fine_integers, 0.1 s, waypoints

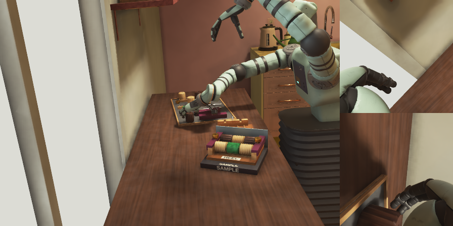R 641 -44 45, 15 -70 -70, 98 21 0, 48, tips 13 9 105, 20 69 106, 5 69 105. L 473 338 463, 0 0 -100, -100 0 0, 81, tips 13 10 103, 18 -89 104, 3 -90 105. Base. Camera 598 1672 625, 8 -95 -31, -100 -5 -8
64145,-4377,4486,15420,19032,-6417,4784,1292,898,10456,1962,6947,10550,539,6937,10512,47275,33792,46337,22237,-22186,9,8060,1271,1033,10331,1783,-8903,10426,341,-8952,10525,0,0,0

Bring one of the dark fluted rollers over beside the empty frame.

64229,-4718,3344,15337,19182,-6358,3788,1292,1387,10457,1962,6350,10551,539,6338,10514,47273,33803,46337,22218,-22194,1,8060,1270,1033,10331,1782,-8903,10426,341,-8952,10525,5,94,-2
